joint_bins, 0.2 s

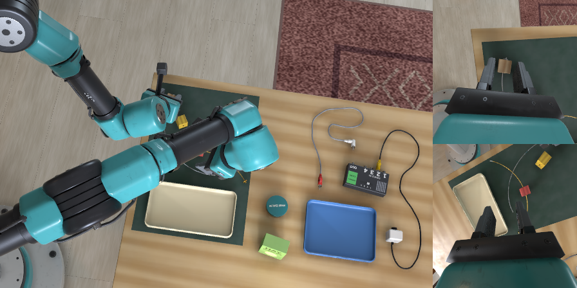R joints -6 68 46 5 87 53, 753 -139 870, -37 37 -85, 70 72 0, 41. L joints -14 65 99 -99 54 -35, 738 87 772, 47 48 -74, 72 -70 1, 36. Camera 516 -551 2142, 20 32 -93, 92 -39 6

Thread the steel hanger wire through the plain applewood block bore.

128 128 128 128 128 128 110 122 119 134 136 129 124 112
